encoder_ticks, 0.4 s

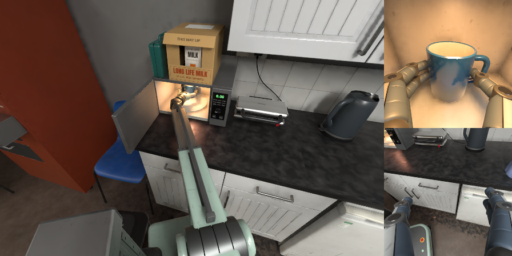R joints 1 108 55 56 -90 22, 547 25 163, 19 82 -54, 97 -23 0, 126, tips 0 -75 146, 12 74 147, -12 74 147. L joints 90 86 271 81 -30 6, 166 1070 63, 49 86 -14, 87 -49 0, 73, tips 0 48 146, 12 -42 147, -12 -41 147. Torso joints 584. Camera -23 83 617, 15 73 -67, 98 -21 0
2057,3275,55,2679,1026,2294,126,0,-75,146,12,74,147,-12,74,147,3075,3025,271,2965,1707,2118,73,0,48,146,12,-42,147,-12,-41,147,584

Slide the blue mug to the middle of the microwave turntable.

2057,3275,55,2680,1026,2294,126,0,-75,146,12,74,147,-12,74,147,3077,3024,265,2967,1705,2115,54,0,27,143,12,-24,145,-12,-24,144,584
